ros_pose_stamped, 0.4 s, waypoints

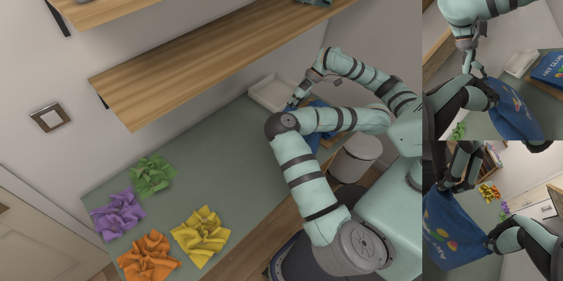R 497 -156 1036, 19 0 -98, 2 100 0, 0, tips 17 36 104, 17 49 106, 4 48 103. L 360 -154 1036, 22 -4 -97, -97 11 -22, 0, tips 11 -42 103, 18 -50 106, 4 -53 104. Base. Camera 127 509 1720, 52 -35 -78, -63 -78 -7
right_pose: {position: {x: 0.4967, y: -0.1561, z: 1.0360}, orientation: {x: 0.012, y: 0.995, z: 0.000, w: 0.096}}
right_gripper: {position: 0.0000}
right_thumb: {thumb_x: 0.0167, thumb_y: 0.0357, thumb_z: 0.1039}
right_index: {index_x: 0.0174, index_y: 0.0487, index_z: 0.1060}
right_middle: {middle_x: 0.0035, middle_y: 0.0478, middle_z: 0.1035}
left_pose: {position: {x: 0.3598, y: -0.1543, z: 1.0362}, orientation: {x: -0.662, y: 0.741, z: -0.088, w: 0.070}}
left_gripper: {position: 0.0000}
left_thumb: {thumb_x: 0.0109, thumb_y: -0.0415, thumb_z: 0.1030}
left_index: {index_x: 0.0180, index_y: -0.0502, index_z: 0.1058}
left_middle: {middle_x: 0.0041, middle_y: -0.0529, middle_z: 0.1039}
base: {forward: 0.0000, left: 0.0000, turn_left: 0.000}

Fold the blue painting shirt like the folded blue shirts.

right_pose: {position: {x: 0.5029, y: -0.1350, z: 1.0366}, orientation: {x: 0.000, y: 0.994, z: 0.003, w: 0.107}}
right_gripper: {position: 0.0001}
right_thumb: {thumb_x: 0.0180, thumb_y: 0.0674, thumb_z: 0.0848}
right_index: {index_x: 0.0160, index_y: 0.0229, index_z: 0.0927}
right_middle: {middle_x: 0.0041, middle_y: 0.0408, middle_z: 0.1001}
left_pose: {position: {x: 0.3644, y: -0.1343, z: 1.0365}, orientation: {x: -0.716, y: 0.693, z: -0.068, w: 0.058}}
left_thumb: {thumb_x: 0.0174, thumb_y: -0.0710, thumb_z: 0.0834}
left_index: {index_x: 0.0164, index_y: -0.0252, index_z: 0.0930}
left_middle: {middle_x: 0.0043, middle_y: -0.0451, middle_z: 0.1008}
base: {forward: -0.0003, left: 0.0000, turn_left: 0.000}
